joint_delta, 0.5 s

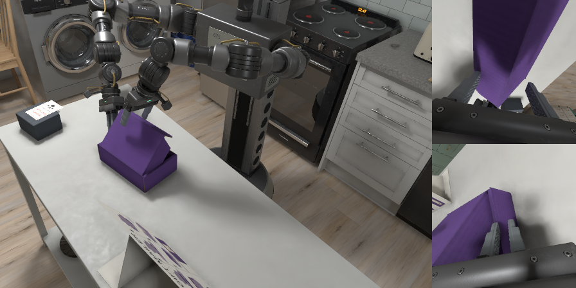R joints 106 36 -120 103 -29 -6 -15, 633 -141 81, 45 48 -75, -1 -84 -55, 17. L joints 111 3 -101 75 -64 17 76, 608 -42 173, 19 -31 -93, 98 -2 21, 84. Torso joints 599. Camera 1252 735 918, -63 -42 -65, -61 79 8

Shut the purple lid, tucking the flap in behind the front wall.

R497495498495497502500499 L452498483492527461484499
